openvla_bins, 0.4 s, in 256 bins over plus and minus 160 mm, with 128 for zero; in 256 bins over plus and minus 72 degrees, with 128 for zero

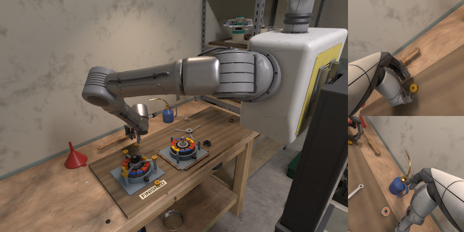R 82 -110 1327, 4 88 47, -95 -11 29, 102, tips 9 -9 133, 25 111 135, 6 106 135, -11 44 71. L -212 126 1141, 4 88 47, 67 32 -67, 39, tips 14 -23 134, 25 -78 135, 7 -78 135, -11 -43 72. Base. Camera 709, -4 -88 -47

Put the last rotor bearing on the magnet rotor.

128 128 128 128 128 128 232 129 134 129 128 123 129 128 124 128 128 128 128 128 128 128 128 128 128 95 128 128 128 128 128 128 128 128 128 128 128 128 128 128 128
